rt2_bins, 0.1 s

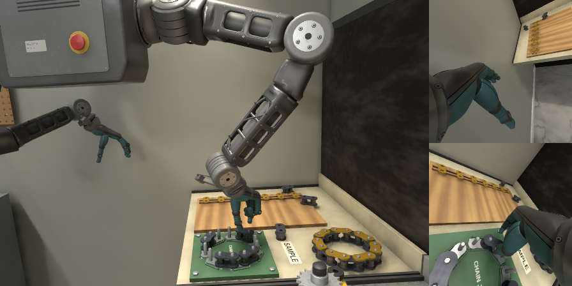R 90 -400 66, 4 -2 -100, 85 -52 5, 20, tips 15 23 124, 15 71 125, 6 43 74, -10 40 66. L 352 121 209, -1 -1 -100, -71 71 0, 96, tips 15 12 123, 21 -106 124, 4 -106 125, -13 -107 122. Base. Camera -713 -439 456, 97 14 -18, 14 -99 -5

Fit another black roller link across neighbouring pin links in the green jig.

0 137 120 131 128 128 130 203 128 128 128 128 128 128 128 128 128 128 128 128 128 128 128 128 128 128 0 128 128 128 128 128 128 128 128 128 128 128 128 128 128 128
